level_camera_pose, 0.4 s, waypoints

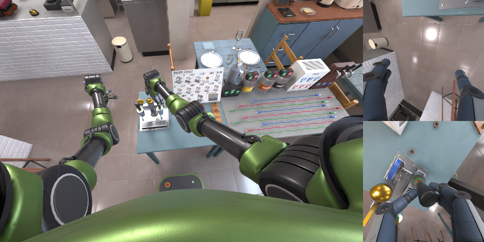R -161 774 536, 19 96 -18, 69 -27 -67, 20, tips 0 -19 145, 12 19 146, -12 18 146. L -504 772 541, -21 88 43, 5 45 -89, 126, tips 0 75 145, 12 -74 147, -12 -74 147. Base. Head -6 63. Camera 1816, 0 89 45, 100 0 0
R460694384519596482569473433020t500500500i500500500m500500500 L374693385479588543505545411126t500500500i500500500m500500500 B500500500 E500500

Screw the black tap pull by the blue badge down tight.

R460693384520596482571473435022t500498500i500502500m500502500 E499500
